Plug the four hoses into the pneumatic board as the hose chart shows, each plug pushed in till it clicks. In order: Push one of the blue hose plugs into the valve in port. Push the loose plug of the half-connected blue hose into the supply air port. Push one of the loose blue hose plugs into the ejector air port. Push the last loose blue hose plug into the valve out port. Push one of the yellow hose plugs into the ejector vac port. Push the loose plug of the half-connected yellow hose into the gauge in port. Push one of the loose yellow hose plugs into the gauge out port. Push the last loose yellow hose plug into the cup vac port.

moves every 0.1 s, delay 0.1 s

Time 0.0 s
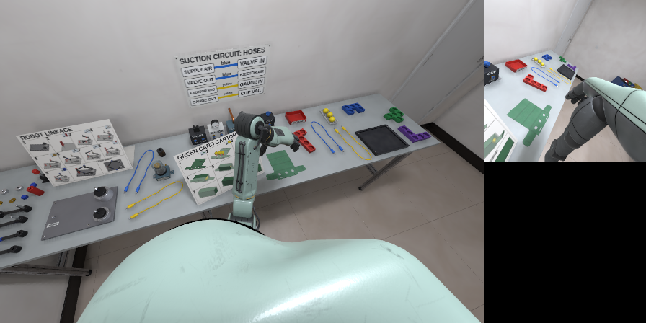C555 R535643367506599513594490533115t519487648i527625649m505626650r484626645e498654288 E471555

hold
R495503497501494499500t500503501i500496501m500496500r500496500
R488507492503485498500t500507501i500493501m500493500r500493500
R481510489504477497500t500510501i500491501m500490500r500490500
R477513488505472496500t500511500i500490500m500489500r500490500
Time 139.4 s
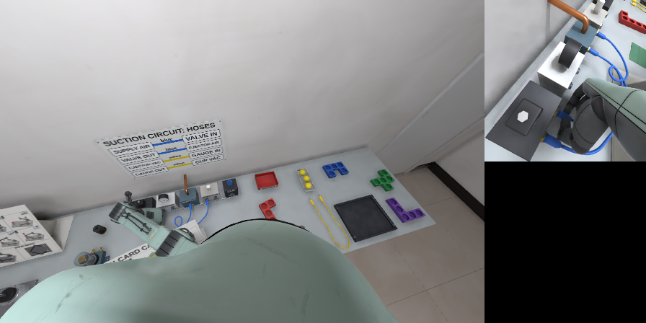C554 R375735324450586504585548522000t521542628i525568630m508554575r486552567e450645272 E520555

hold
R496499509
hold
R498499505
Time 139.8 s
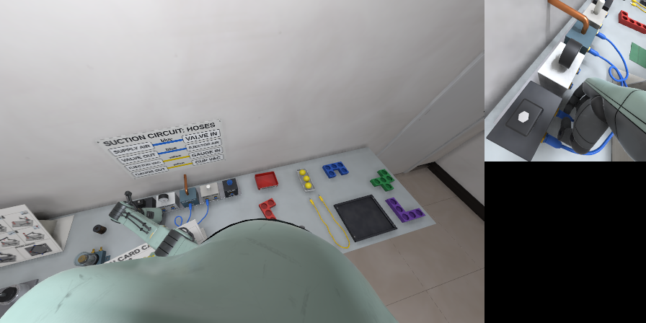C554 R375735325450586504585548522000t520542628i524568631m508554575r486552567e450645273 E520555

R499499501
R499499499
R500499497
hold
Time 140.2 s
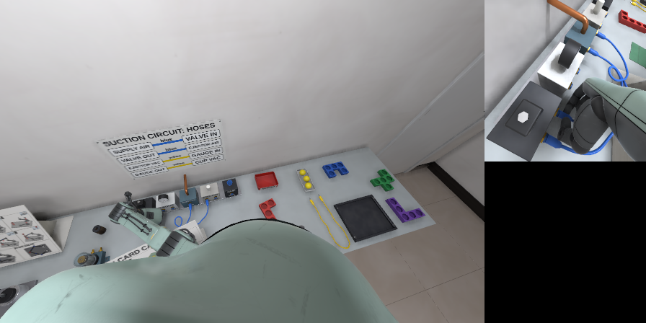C555 R375734323450586505585548522000t520542628i524568631m508554575r486552567e451646271 E520555

R500500498
R500500498
hold
hold
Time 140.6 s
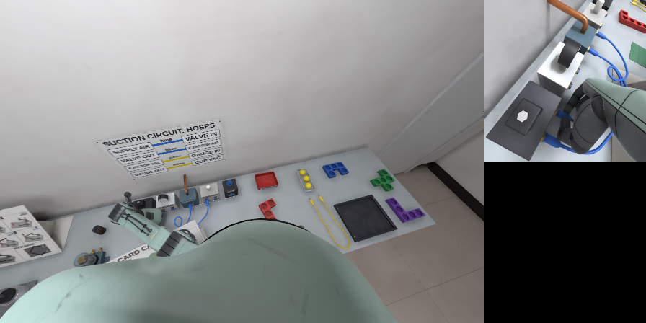C555 R375734323450586505585548522000t521542628i524568631m508554575r486552567e451646271 E520555

R500500499
R500500500t502516491i503484489
Rt501506497i501494497
Rt500499500i499500500
hold
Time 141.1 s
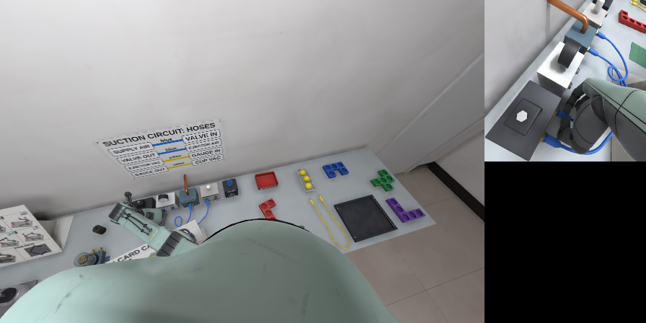C555 R375734323450586504585548522000t522542628i526568631m508554575r486552567e451646271 E520555

R499500500t500499500i500501500
Rt500499500
Rt500497500i500503500
Rt501493500i499508499m500499504r500499504
Ri499509499m500498508r500497507
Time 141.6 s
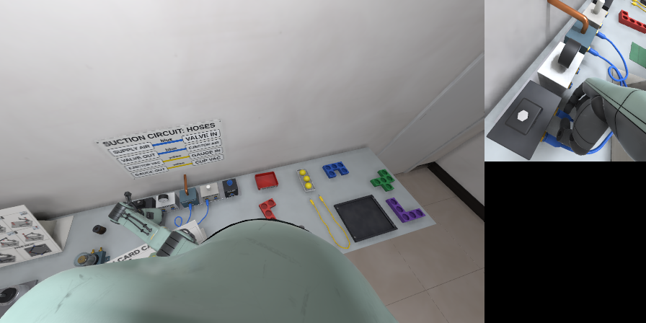C555 R375734323450586504585548522004t521539628i524570631m508554575r486552567e451645271 E520555

Rt501497500i499506499m500499510r500497509
Rt500501501i499501500m500499508r500498508
Ri500499500m500500506
Rr500500503
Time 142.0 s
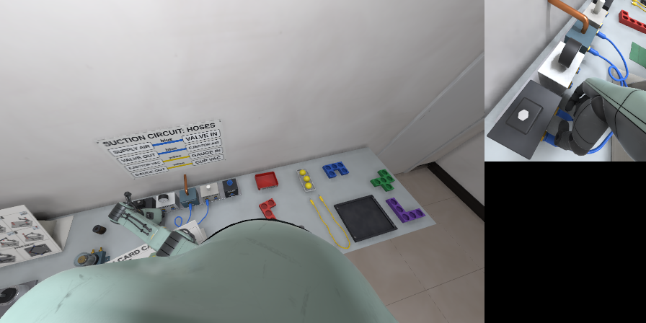C555 R375734323450586504585548522012t522534628i523579630m508552585r487548576e451645271 E520555

Ri500499500m500500502
hold
R501498500
R507489498
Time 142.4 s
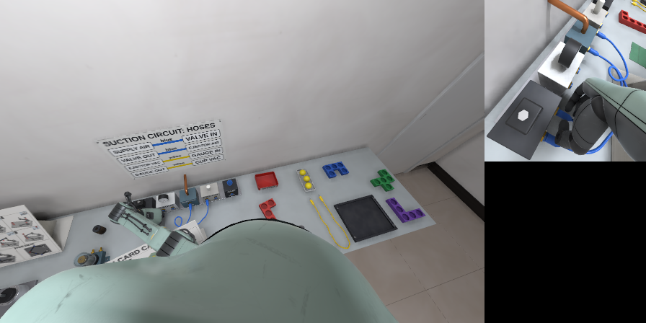C555 R375734323450586504585548522010t522535629i523577630m508552589r487548579e451645271 E520555

R514479497500500499500
R520472498502500497500
R525468501505500495500
R533466505507501493500
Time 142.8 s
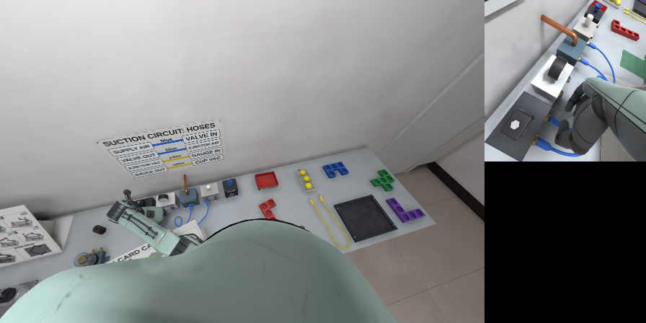C555 R382724323452588506586545523010t522535629i523577630m508552589r487548579e458650268 E520555

R540465508509501492500
R547470511509500491500
R552476514509500491500t500498500i500502500
R554481516508501492500
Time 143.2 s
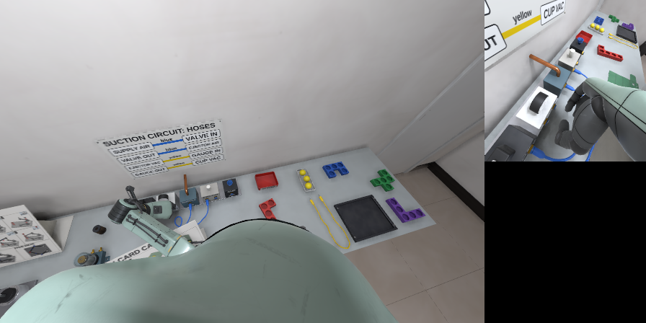C555 R401710327463591518591532528010t522535629i523577630m508552589r487548579e469656263 E520555

R555485516507501493500
R557489516506501492500
R558491516505501492500
R557491515504501493500m500500501
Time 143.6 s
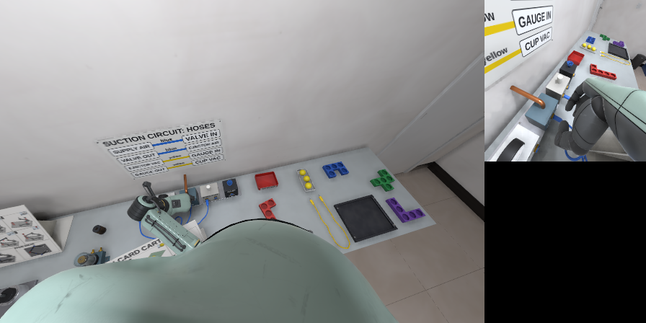C555 R426704334473592527594519530013t522534629i523579630m508552589r487548579e482661258 E520555

R558492514503501493500
R559492513502501493500
R559492512501502493500
R559493511501502493500
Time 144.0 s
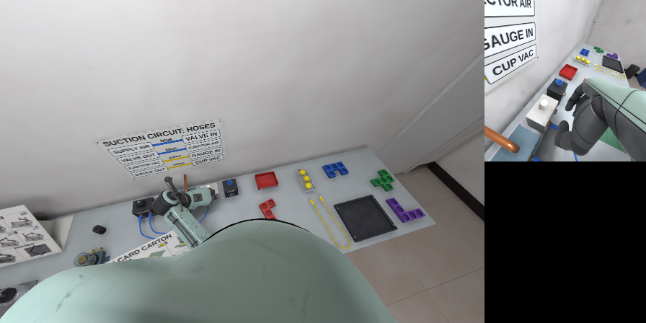C555 R451700340481594529595510529013t522533629i523579630m508552590r487548579e493663253 E520555

R559494511500502493500
R559494509500502493500
R559493509500503493500
R560493508500503493500
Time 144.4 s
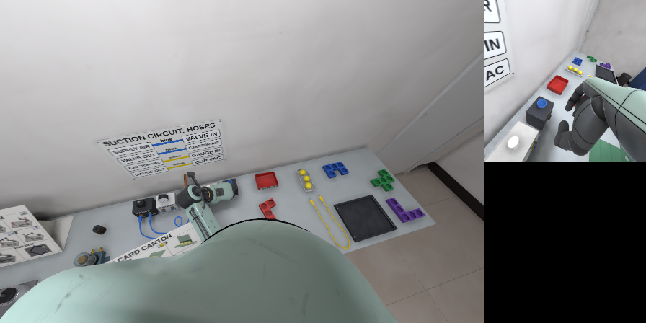C555 R478697344490595529596501527013t522533629i523579630m508552590r487548579e501664247 E520555

R560494507500502493500
R560495506500502494500
R560495506500502494500
R560496505500502494500
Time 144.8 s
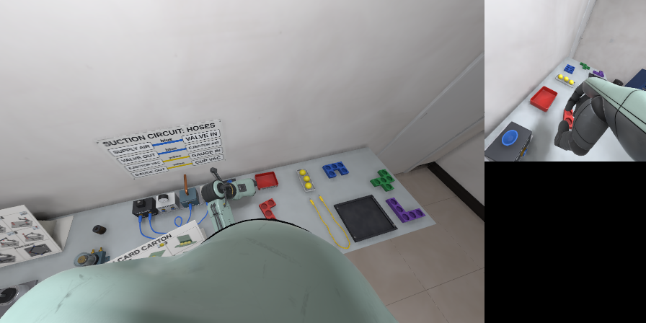C555 R504695348499596528597494524013t522533629i523579630m508552590r487548579e504664242 E520555

R560497504500502494500
R561500503500501494500
R561502502500501494500
R560505501500501494500
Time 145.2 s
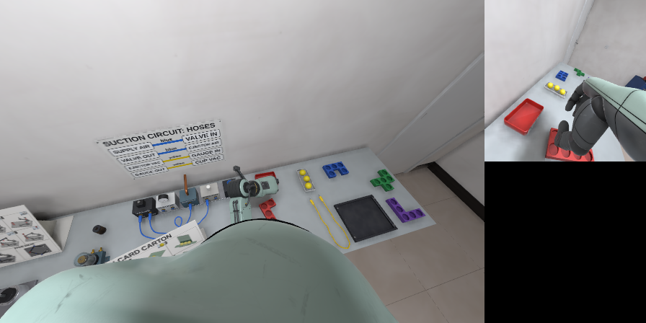C555 R531694349506596527596488523013t522533629i523579630m508552590r487548579e504664239 E520555

R560508500499500494500
R560512500499499495500
R558517499499499496500
R557522498498499496500
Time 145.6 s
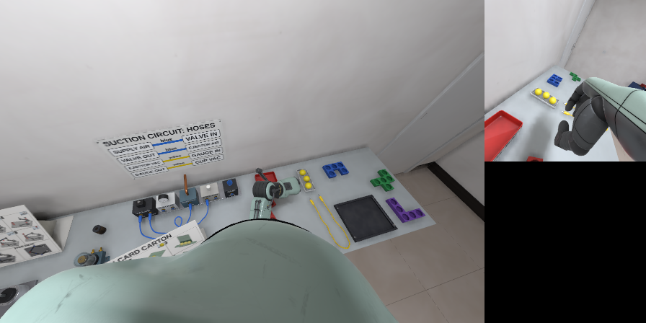C555 R557698349511596525595483525013t522533629i523579630m508552590r487548579e503664240 E520555

R556525498498499496500
R553529497497499496500
R550534497497498497500
R548537497497498498500
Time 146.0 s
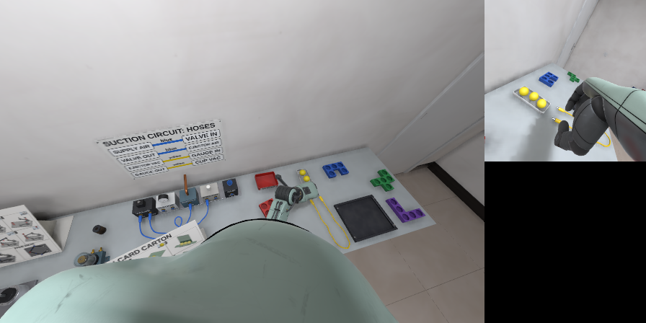C555 R581710348514597521594480528013t522533629i523579630m508552590r487548579e505664246 E520555

R545540497497498498500
R540539498497499498500
R533536498497499499500
R524529498
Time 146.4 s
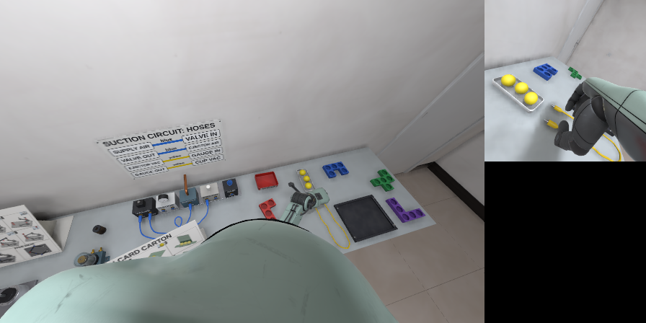C555 R599727347515598516593481532013t522533629i523579630m508552590r487548579e512663255 E520555

R516521498499499499500
R508510499
hold
hold
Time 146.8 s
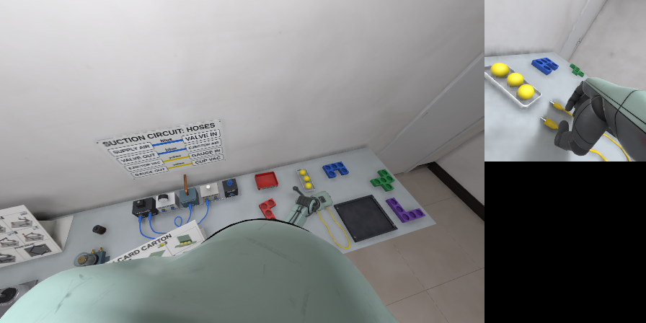C555 R605735346515598515592481534013t522533629i523579630m508552590r487548579e517662260 E520555

hold
R500511504494501506500
R500520508488501511500
R500521509489501510500
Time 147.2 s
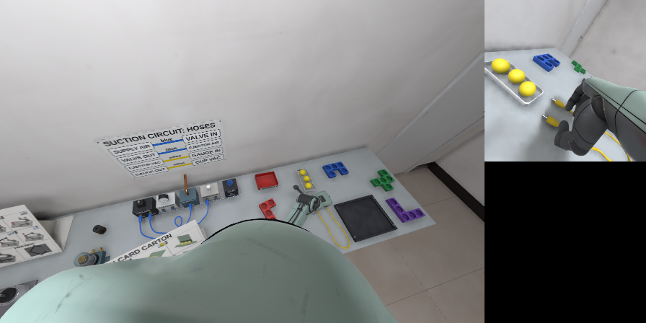C554 R605738348509599509593488534013t522533629i523579630m508552590r487548579e519662263 E520555

R500519506493500507500
R499517502496500504500
R499513500t500502500i500498500
R499507500t500505500i500495500
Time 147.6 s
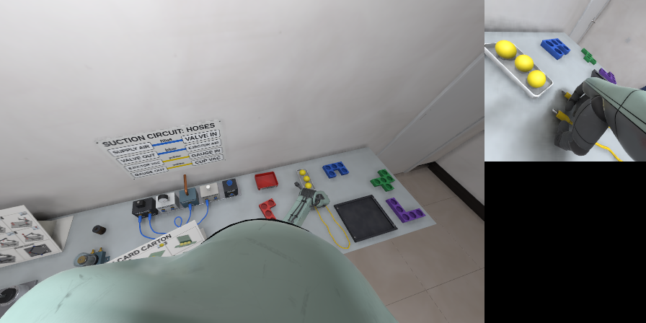C555 R604746349500600499594500534013t522533629i523579630m508552590r487548579e527658272 E520555

hold
Ri500495501
Ri500495500
Rt500501499i500495500
